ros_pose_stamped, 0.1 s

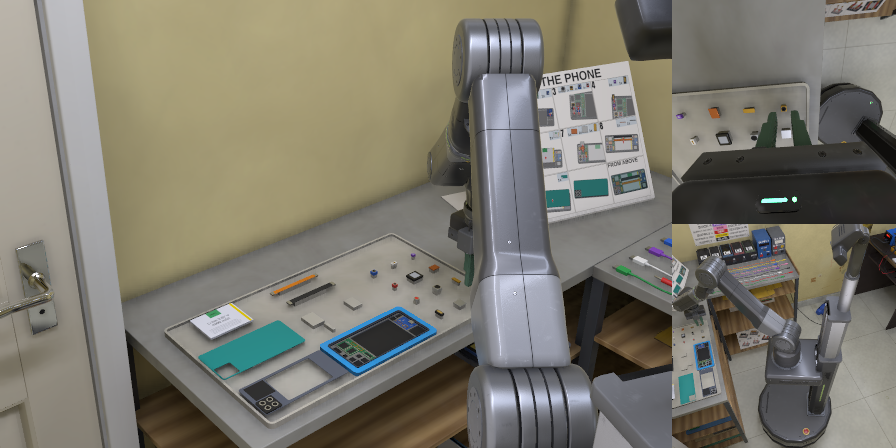R 596 -223 39, 0 0 -100, -93 -37 0, 19. Base. Camera -556 429 866, 83 -28 -48, -32 -95 1
pose: {position: {x: 0.5956, y: -0.2233, z: 0.0393}, orientation: {x: -0.828, y: 0.560, z: 0.002, w: 0.000}}
gripper: {position: 0.0194}
base: {forward: 0.0000, left: 0.0000, turn_left: 0.000}

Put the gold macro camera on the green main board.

pose: {position: {x: 0.5979, y: -0.2330, z: 0.0373}, orientation: {x: -0.828, y: 0.560, z: -0.001, w: -0.001}}
base: {forward: -0.0001, left: 0.0000, turn_left: 0.000}
